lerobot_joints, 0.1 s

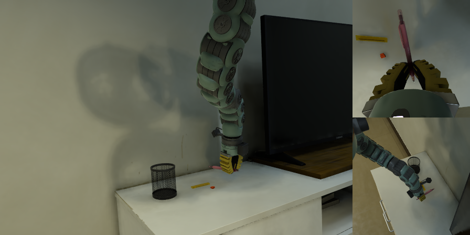R joints 61 -1 -15 20 -22 -21 -70, 488 -162 63, 22 -11 -97, 18 -97 15, 9. Torso joints 487. Camera -237 427 329, 88 -47 -8, -47 -88 -7
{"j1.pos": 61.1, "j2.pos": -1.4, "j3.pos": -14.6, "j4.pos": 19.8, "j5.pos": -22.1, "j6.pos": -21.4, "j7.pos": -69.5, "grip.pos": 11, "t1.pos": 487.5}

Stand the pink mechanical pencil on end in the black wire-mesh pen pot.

{"j1.pos": 52.0, "j2.pos": -2.7, "j3.pos": -15.6, "j4.pos": 22.5, "j5.pos": -28.0, "j6.pos": -22.0, "j7.pos": -72.6, "grip.pos": 10, "t1.pos": 487.5}
